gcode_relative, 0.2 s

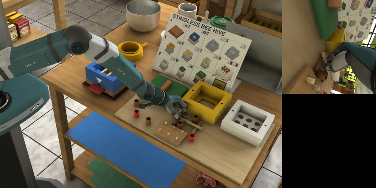R 544 553 31, 67 2 -74, -4 100 0, 5, tips 15 32 125, 16 62 125, 6 43 74. Base. Camera 992 -389 1053, -44 61 -66, 79 61 4

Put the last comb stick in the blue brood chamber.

G91 G1 X-0.1 Y0.0 Z-0.4
